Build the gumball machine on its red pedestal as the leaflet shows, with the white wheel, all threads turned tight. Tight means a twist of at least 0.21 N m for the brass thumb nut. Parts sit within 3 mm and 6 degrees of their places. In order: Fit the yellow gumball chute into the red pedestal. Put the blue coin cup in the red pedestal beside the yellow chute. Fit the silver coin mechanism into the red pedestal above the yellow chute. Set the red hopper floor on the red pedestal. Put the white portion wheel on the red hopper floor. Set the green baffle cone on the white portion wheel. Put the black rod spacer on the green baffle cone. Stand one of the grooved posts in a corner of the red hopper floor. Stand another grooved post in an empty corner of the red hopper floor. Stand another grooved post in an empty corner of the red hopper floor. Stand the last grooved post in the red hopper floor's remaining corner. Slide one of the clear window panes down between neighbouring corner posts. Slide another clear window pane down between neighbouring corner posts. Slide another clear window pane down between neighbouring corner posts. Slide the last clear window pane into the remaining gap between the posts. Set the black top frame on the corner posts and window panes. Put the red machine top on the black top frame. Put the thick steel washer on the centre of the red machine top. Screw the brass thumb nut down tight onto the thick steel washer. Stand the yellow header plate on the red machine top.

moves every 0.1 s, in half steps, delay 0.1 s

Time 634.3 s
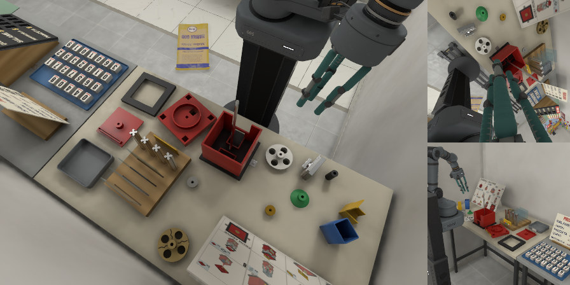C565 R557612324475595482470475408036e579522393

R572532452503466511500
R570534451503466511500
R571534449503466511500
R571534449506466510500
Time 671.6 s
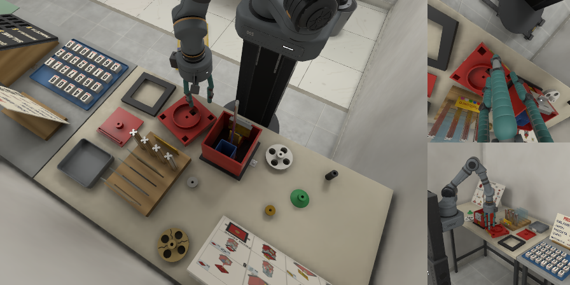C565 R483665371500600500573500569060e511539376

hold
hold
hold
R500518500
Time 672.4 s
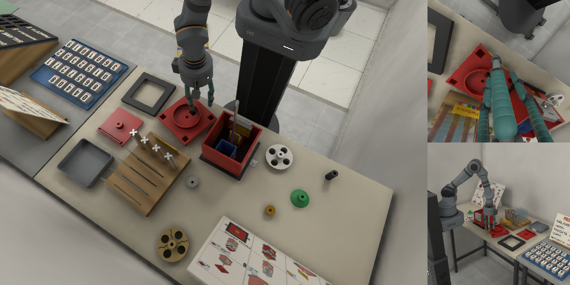C565 R483676371500600500573499568060e505546374

R502532499
R500516500498500501500
hold
R500500500
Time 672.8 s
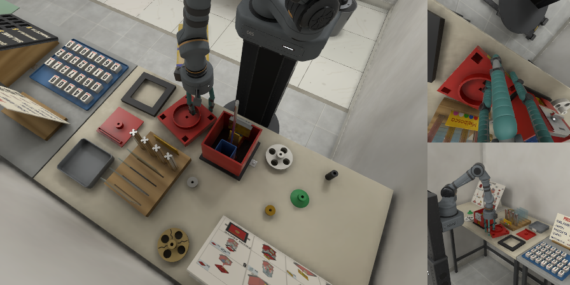C565 R484680370500600499573500568060e502550374

R500500500500500500460
R500500500500500500460
R500500500500500500460
R500500500500500500460
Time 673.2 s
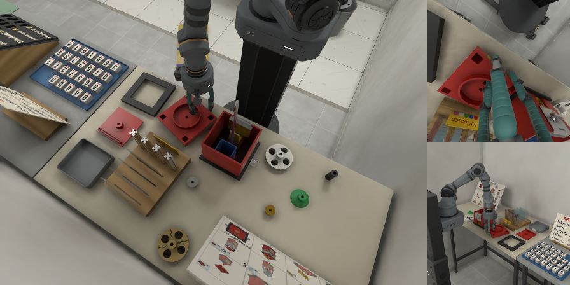C565 R484680370500600499573500568052e502550374

R500500500500500500490
R500500500500500500490
R500500500500500500490
hold
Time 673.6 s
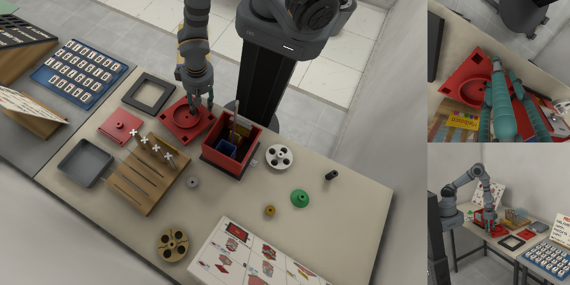C565 R484680370500600499573500568051e502550374

hold
hold
R500478500
R501452498500498500500
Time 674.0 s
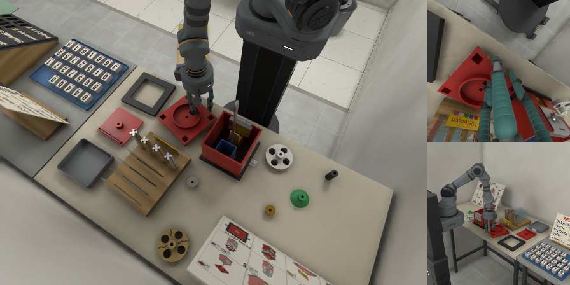C565 R484680371500600500573500568051e503549374

R500428494499496502500
R503410490499492502500
R506402485500490500500
R507402481498490499500
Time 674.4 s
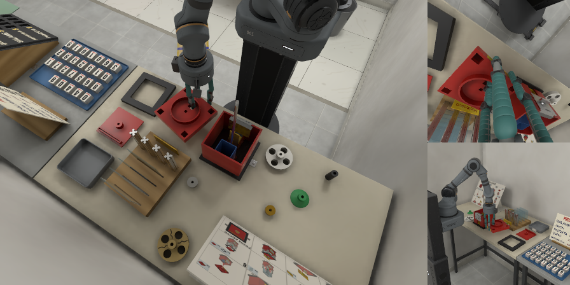C565 R484663369500600500570500571051e515536375

R507402477498492501500
R508402473499492502500
R510404472500490500500
R511404470498490499500
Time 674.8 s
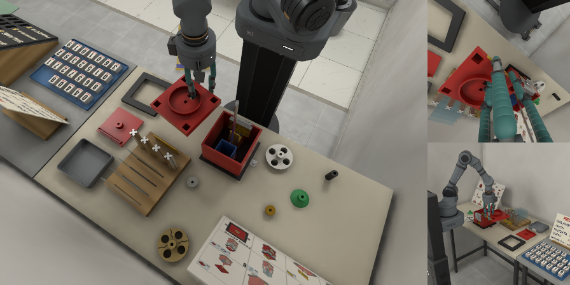C565 R486641364500600500565500576051e529526377

R509404467498490499500
R509404467498490501500
R512404466498490501500
R512406464498492499500
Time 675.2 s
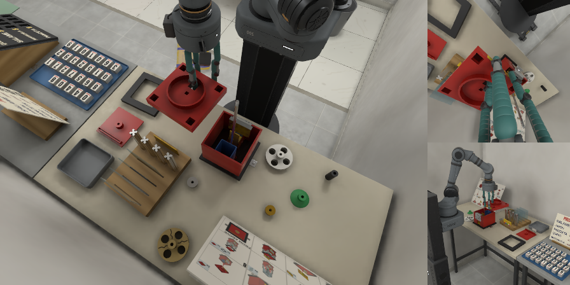C565 R489620357500600500559500581051e540522379

R510414465498492499500
R509424467498492499500
R508448471498494501500
R506470479498496501500
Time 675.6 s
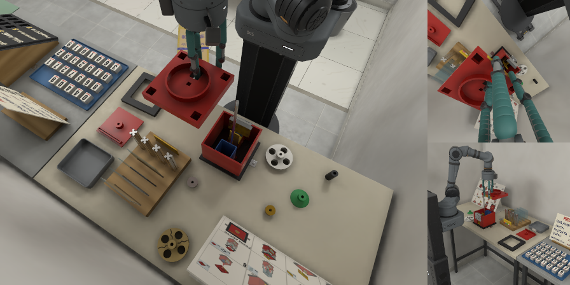C565 R491602350501600500553500585051e542522379

R505486489
R501496496
hold
hold
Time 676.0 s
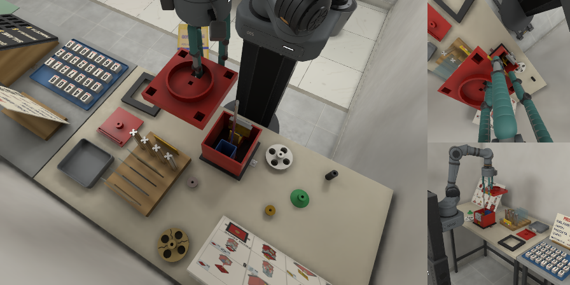C565 R492600347501600500552500585051e542522379

hold
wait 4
R518498497
R538502492
R551502489
